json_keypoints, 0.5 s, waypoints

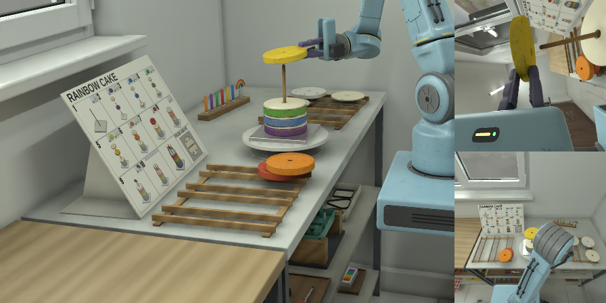R 415 -97 250, 66 75 -3, -3 -2 -100, 17. Base. Camera -19 1576 570, 35 -88 -31, -94 -35 -5
{"arm": {"points": [335.9, -187.3, 254.4, 415.6, -96.8, 269.0, 414.4, -97.5, 231.6]}, "base": [0.0, 0.0, 0.000]}

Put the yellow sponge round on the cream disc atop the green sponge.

{"arm": {"points": [339.8, -185.2, 200.6, 419.0, -95.1, 219.7, 419.0, -94.9, 182.8]}}
